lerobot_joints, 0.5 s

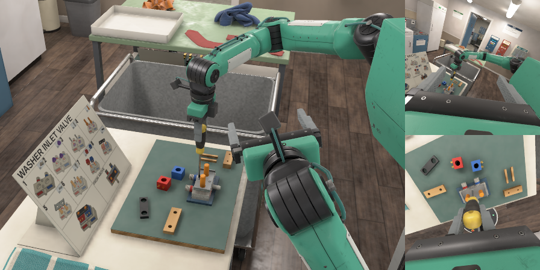R joints 48 64 -56 111 72 -92 -104, 515 -370 236, 0 0 -100, -56 -83 0, 31. L joints 44 22 -6 109 -66 86 -19, 519 123 595, -14 -99 -7, -97 12 21, 110. Torso joints 861. Base. Camera 786 742 1028, -20 -80 -57, -98 22 4
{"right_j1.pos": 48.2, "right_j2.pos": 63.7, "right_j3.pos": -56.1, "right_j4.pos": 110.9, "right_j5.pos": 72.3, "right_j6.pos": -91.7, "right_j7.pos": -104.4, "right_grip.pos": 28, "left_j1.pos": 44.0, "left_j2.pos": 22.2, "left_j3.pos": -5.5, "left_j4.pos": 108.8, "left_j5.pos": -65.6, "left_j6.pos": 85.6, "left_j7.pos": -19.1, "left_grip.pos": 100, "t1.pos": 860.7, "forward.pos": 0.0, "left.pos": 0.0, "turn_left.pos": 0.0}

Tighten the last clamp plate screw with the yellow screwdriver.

{"right_j1.pos": 46.5, "right_j2.pos": 63.3, "right_j3.pos": -54.4, "right_j4.pos": 110.8, "right_j5.pos": 71.4, "right_j6.pos": -91.9, "right_j7.pos": -83.2, "right_grip.pos": 20, "left_j1.pos": 44.1, "left_j2.pos": 22.2, "left_j3.pos": -5.5, "left_j4.pos": 108.8, "left_j5.pos": -65.6, "left_j6.pos": 85.6, "left_j7.pos": -19.1, "left_grip.pos": 100, "t1.pos": 860.7, "forward.pos": 0.0, "left.pos": -0.1, "turn_left.pos": 0.0}
